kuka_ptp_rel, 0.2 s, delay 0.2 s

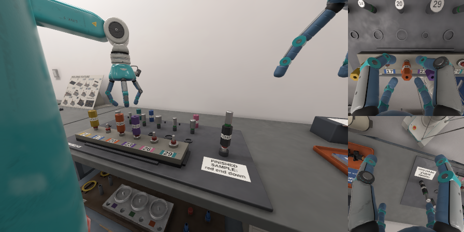R joints 105 19 -67 77 102 -98 -8, 416 45 1094, 0 0 -100, 0 100 0, 126, tips 0 -73 123, 72 0 123, 0 72 123, -72 0 123. L joints 99 122 -104 126 -79 80 4, 271 505 1000, -1 -1 -100, 96 -26 0, 52, tips 0 33 123, 33 0 123, 0 -33 123, -33 0 123. Torso joints 442. Base. Head 50 18. Camera 136 71 1080, 61 73 -30, 77 -64 0

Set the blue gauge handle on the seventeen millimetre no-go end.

R: PTP_REL {A1 -0.02, A2 -0.01, A3 -0.01, A4 -0.06, A5 -0.01, A6 0.00, A7 -0.06}
L: PTP_REL {A1 -2.54, A2 -7.07, A3 -0.89, A4 -10.77, A5 1.84, A6 -2.83, A7 -4.01}
L: GRIP(52.5)
